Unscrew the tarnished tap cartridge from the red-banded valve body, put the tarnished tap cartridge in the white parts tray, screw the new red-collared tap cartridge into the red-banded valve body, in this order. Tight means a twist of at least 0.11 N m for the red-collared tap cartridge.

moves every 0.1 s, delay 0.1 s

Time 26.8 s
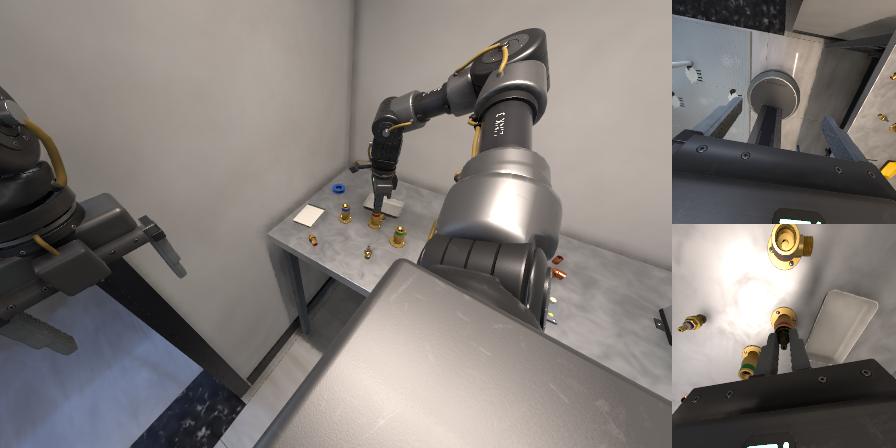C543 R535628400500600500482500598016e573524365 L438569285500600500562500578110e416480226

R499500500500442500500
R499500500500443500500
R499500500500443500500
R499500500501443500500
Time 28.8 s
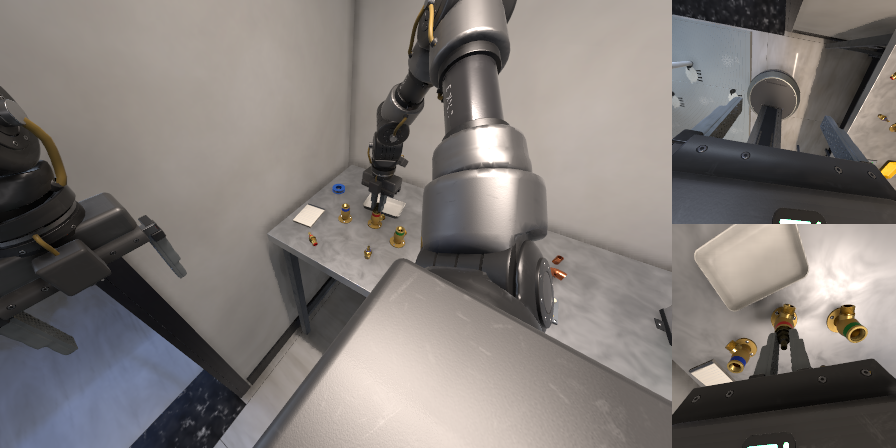C543 R535628400500600500587500451016e545505363 L438569285500600500562500578110e416480225

R499500499500459500500e471497500
R499500499500476500500
hold
hold
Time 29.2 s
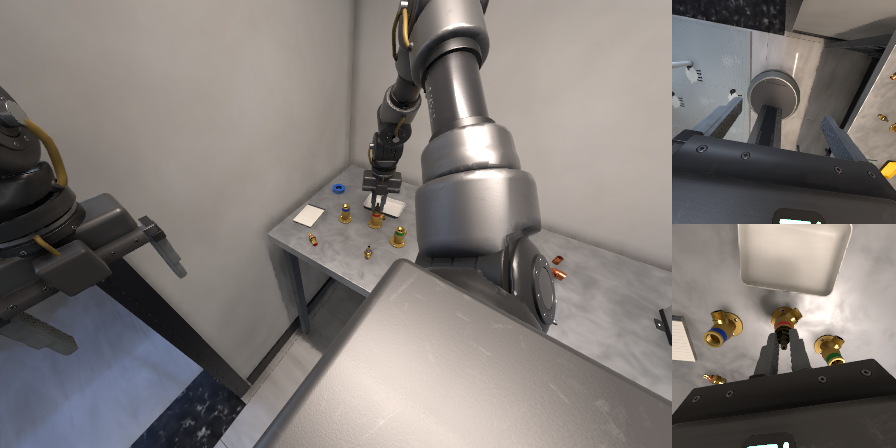C543 R535628400500600500599500488016e538504363 L438570285500600500562500578110e416480225

hold
R499500499500501500513
hold
hold
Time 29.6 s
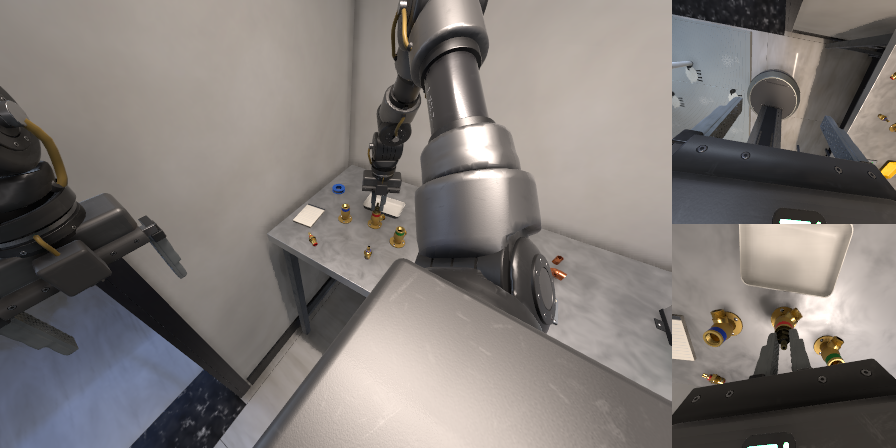C543 R535628399500600500599500487029e537504363 L438570285500600500562500578110e416480225

R501500500
R501500500500509500500
R501500500500530500500
R500500500500549500500
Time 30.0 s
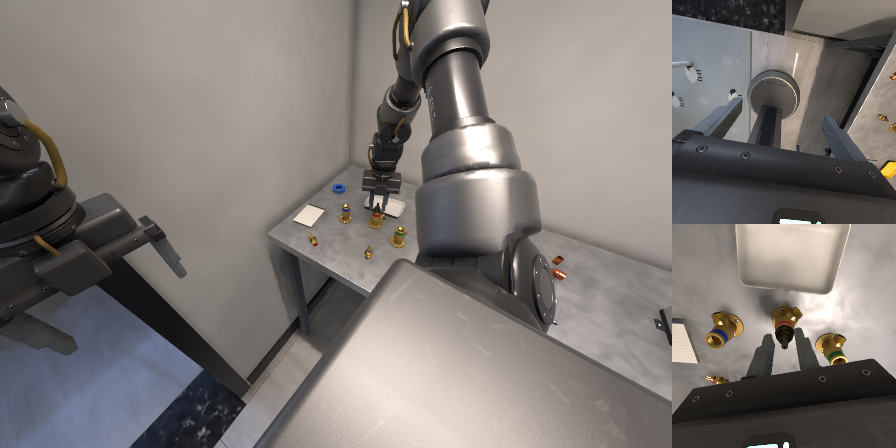C543 R535628399500600500595500470029e539505363 L438570285500600500562500578110e416480225

R500500500500558500500e527505501
R500500500500559500500
R500500500500560500500
R500500500500560500500
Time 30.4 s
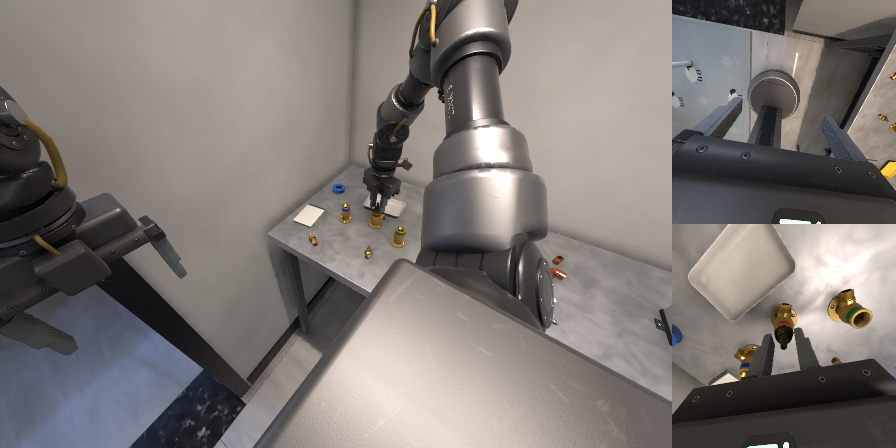C543 R535628399500600500543500410029e549507364 L438570285500600500562500578110e416480225

R500499500500560500500
R500499500500559500500
R500500500500559500500
R500500500500559500500
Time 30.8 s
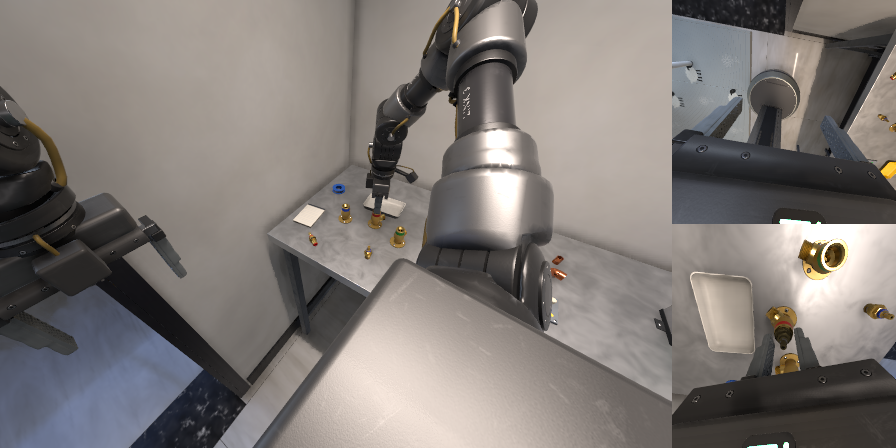C543 R535628400500600500461500408029e557510364 L438570285500600500562500578110e416480225

R500500500500559500500
R500500500500559500500
R499500499500560500500
R500500499500559500500
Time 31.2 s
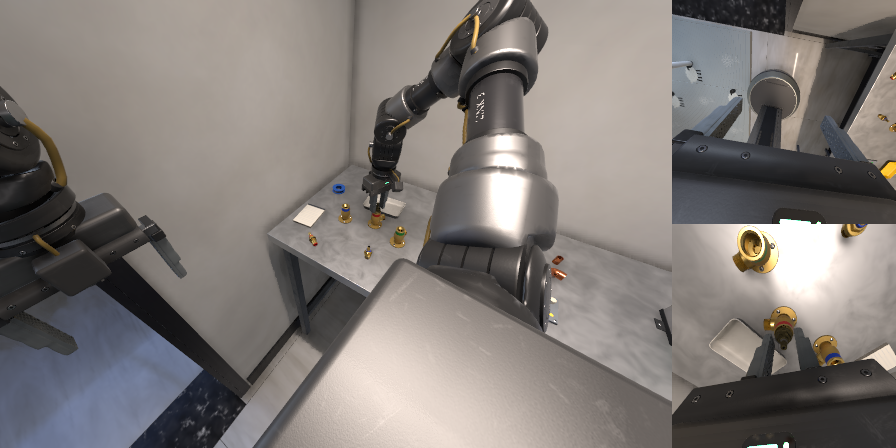C543 R535628400500600500406500467029e564514364 L438570285500600500562500578110e416480225

R500500500500559500500
R500500500500560500500
R500500500500560500500e509510501
R500500500500559500500
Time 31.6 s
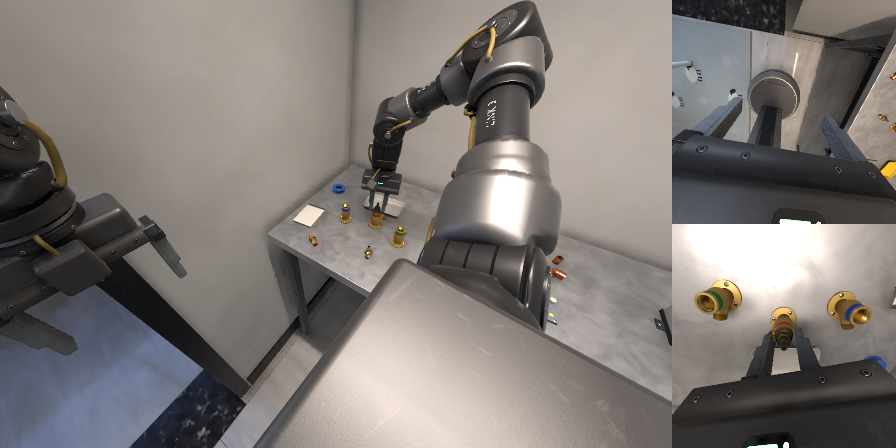C543 R535628400499600500412499548029e569519364 L438570285500600500562500578110e416480225

R500499500500559500500
R499500499499550500500
R500500500499529500500
hold
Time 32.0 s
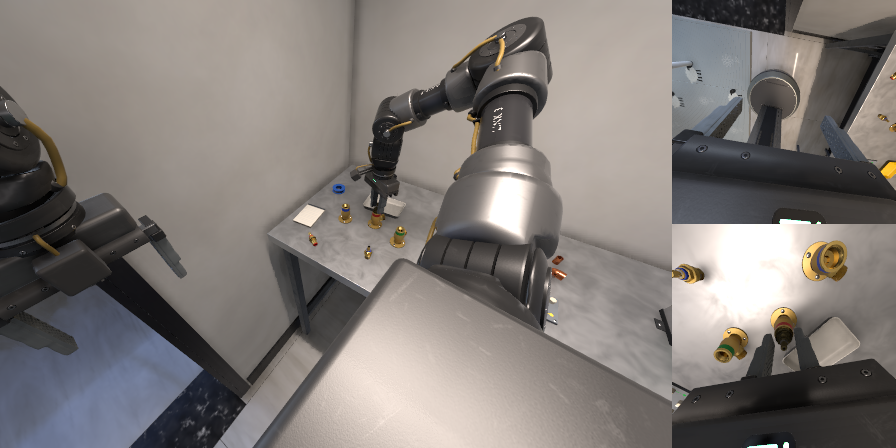C543 R535628400499600500461500592029e572523365 L438570285500600500562500578110e416480225

hold
hold
hold
R500500499500500500471
hold
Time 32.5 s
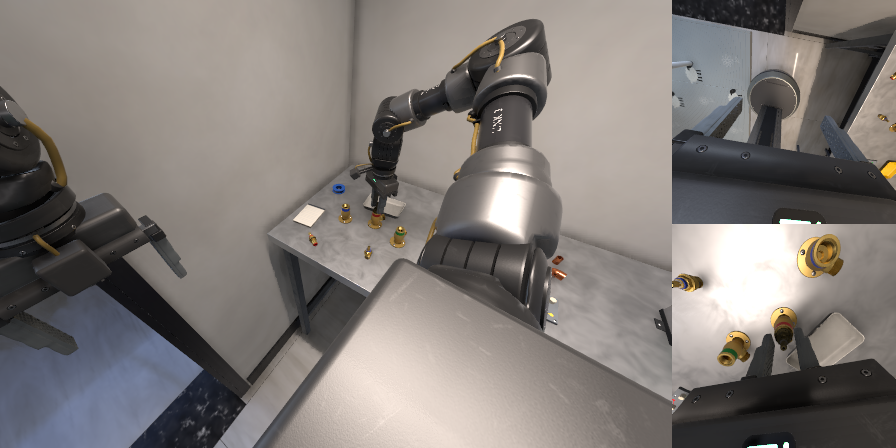C543 R535628400500600500461500592028e573523365 L438570285500600500562500578110e416480225

hold
hold
R500501500500499500500
R500501500500483500500
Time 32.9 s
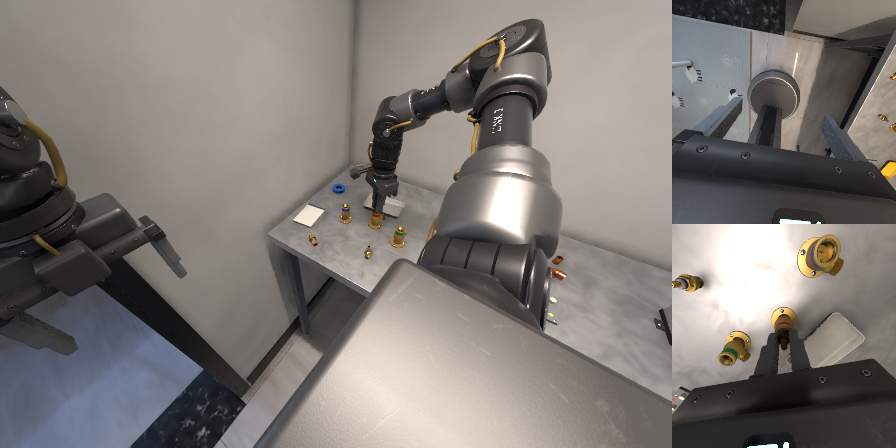C543 R535628400500600500461500592016e573523365 L438570285500600500562500578110e416480226

R500500500500463500500
R500500500501450500500
R500500500501447500500
R500500500500446500500
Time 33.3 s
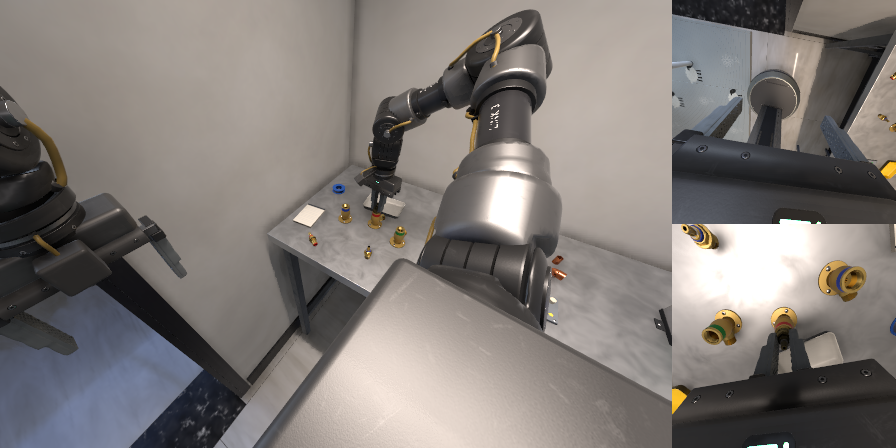C543 R535628400500600500415500553016e570519364 L438570285500600500562500578110e416480226

R500500500500446500500
R500500500500446500500e486487499
R499500500500446500500
R499500500500447500500
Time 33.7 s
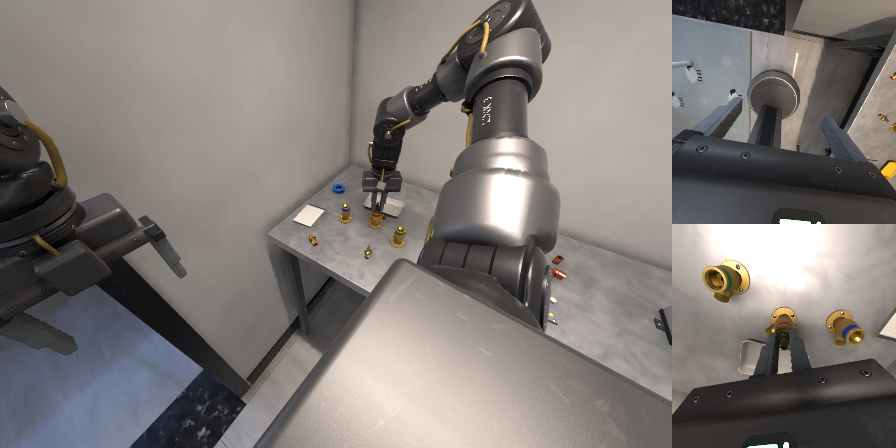C543 R535628400500600500402500480016e564514364 L438570285500600500562500578110e416480226

R499500500500447500500
R499500500500446500500
R499501500500446500500
R499501500500446500500
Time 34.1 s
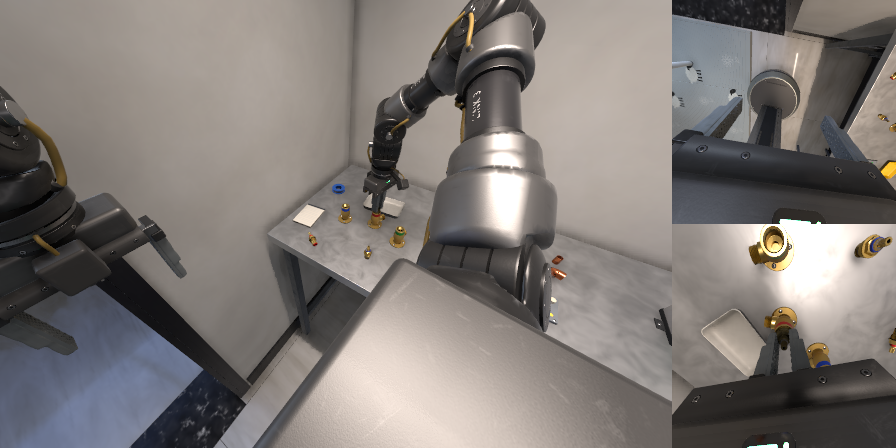C543 R535628400500600500442500418016e559511364 L438569285500600500562500578110e416480226

R499500500500446500500
R499500500500446500500e483491499
R499500500500446500500
R499499500500446500500
